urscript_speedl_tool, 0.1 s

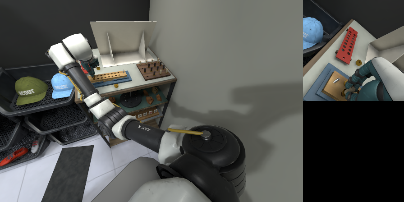R -307 371 493, -2 100 5, -39 -6 92, 3, tips 15 36 124, 24 54 126, 6 55 125, -10 42 58, -22 41 52. Base. Head -46 45. Camera 456, 7 76 64, 100 -9 0

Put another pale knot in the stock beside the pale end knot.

speedl(in_tool([0.003, -0.003, 0.023, 0.00, 0.00, 0.00]), a=5)
rq_move(255)
set_thumb([0.000, 0.000, 0.000])
set_index([0.000, 0.000, 0.000])
set_middle([0.000, 0.000, 0.000])
set_ring([0.000, 0.000, 0.000])
set_little([0.000, 0.000, 0.000])
set_base([0.000, 0.000, 0.00])
set_head([0.00, 0.00])
